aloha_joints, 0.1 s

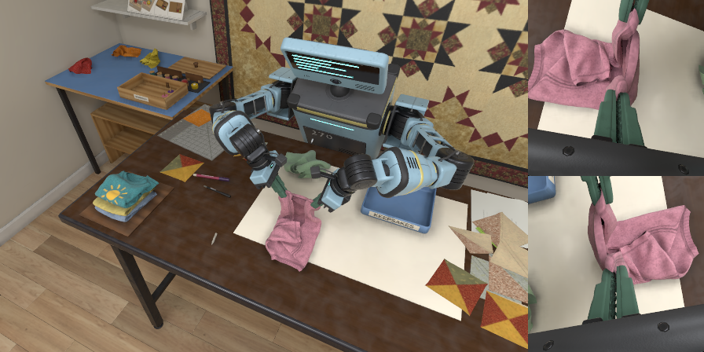R joints 129 18 -74 69 -66 89 -39, 572 -14 156, -13 50 -86, 99 11 -8, 4. L joints 135 32 -86 80 -57 83 -35, 562 90 151, -8 -51 -86, -99 -5 12, 3. Torso joints 349. Base. Camera 1247 284 900, -65 -35 -68, -46 89 -1
[2.358, 0.559, -1.501, 1.395, -0.994, 1.441, -0.606, 0.03, 2.245, 0.314, -1.292, 1.201, -1.146, 1.560, -0.677, 0.03, 0.349, 0.000, 0.000, 0.000]

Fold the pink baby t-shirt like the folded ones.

[2.329, 0.518, -1.505, 1.293, -1.021, 1.441, -0.673, 0.00, 2.236, 0.261, -1.306, 1.077, -1.178, 1.561, -0.760, 0.00, 0.349, 0.000, 0.000, 0.000]
